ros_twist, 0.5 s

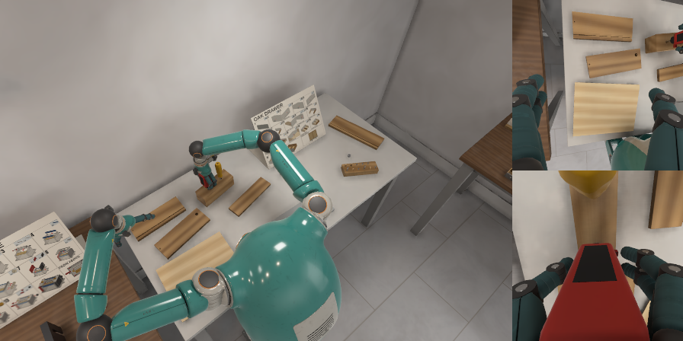R 570 -39 139, 0 -1 -100, -99 -16 0, 57, tips 0 -38 145, 12 37 146, -12 37 146. L 421 330 332, 27 -22 -94, -3 -97 22, 126, tips 0 75 145, 12 -74 147, -12 -74 147. Base. Camera -286 298 1403, 48 -36 -80, -61 -79 -2

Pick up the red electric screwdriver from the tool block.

right_twist: {linear: {x: 0.000, y: 0.001, z: -0.002}, angular: {x: 0.00, y: 0.00, z: 0.00}}
right_gripper: {position: 0.058}
right_thumb: {thumb_x: 0.000, thumb_y: 0.000, thumb_z: 0.000}
right_index: {index_x: 0.000, index_y: 0.000, index_z: 0.000}
right_middle: {middle_x: 0.000, middle_y: 0.000, middle_z: 0.000}
left_twist: {linear: {x: 0.000, y: 0.000, z: 0.000}, angular: {x: 0.00, y: 0.00, z: 0.00}}
left_gripper: {position: 0.126}
left_thumb: {thumb_x: 0.000, thumb_y: 0.000, thumb_z: 0.000}
left_index: {index_x: 0.000, index_y: 0.000, index_z: 0.000}
left_middle: {middle_x: 0.000, middle_y: 0.000, middle_z: 0.000}
cmd_vel: {linear: {x: 0.000, y: 0.000}, angular: {z: 0.000}}
